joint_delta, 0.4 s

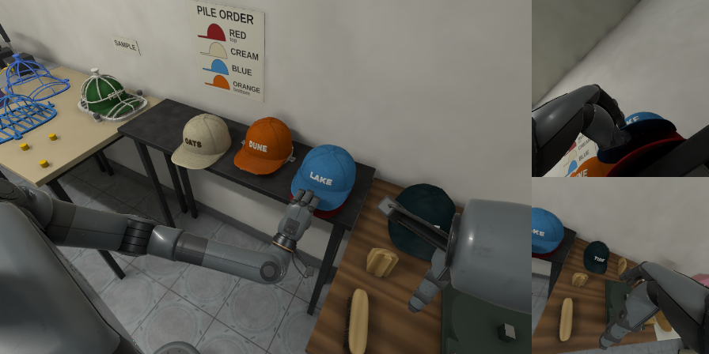R joints 51 132 -41 115 -70 58 -152, 456 -376 284, 0 1 -100, 97 -25 0, 96, tips 17 -13 122, 29 106 123, 6 107 125, -18 107 121. L joints 36 3 -60 75 89 77 -84, 645 -78 70, 98 19 -10, -10 4 -99, 0, tips 15 -25 125, 23 -38 108, 6 -39 106, -12 -37 102. Torso joints 577. Base. Camera 156 -299 656, 55 45 -70, 64 -77 1

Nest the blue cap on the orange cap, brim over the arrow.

R500500501500499500501500 L475532514650522486388500t501484497i500506496m500502499r500502500 B500500500
